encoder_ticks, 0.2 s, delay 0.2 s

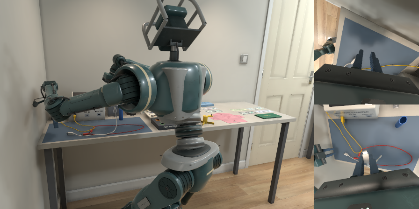R joints 86 17 -70 95 -104 94 -93, 490 8 206, 25 19 -95, -20 -95 -24, 16. L joints 66 31 -52 61 63 -100 92, 587 283 58, -2 -5 -100, 95 -32 0, 21. Torso joints 328. Base. Camera -529 733 460, 64 -73 -24, -75 -67 3
3024,2245,1249,3128,863,3120,995,16,2800,2404,1455,2737,2760,910,3092,21,328,0,0,2048

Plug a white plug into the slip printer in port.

2992,2240,1151,2954,778,3105,967,0,2800,2404,1455,2736,2760,910,3092,21,328,0,0,2048
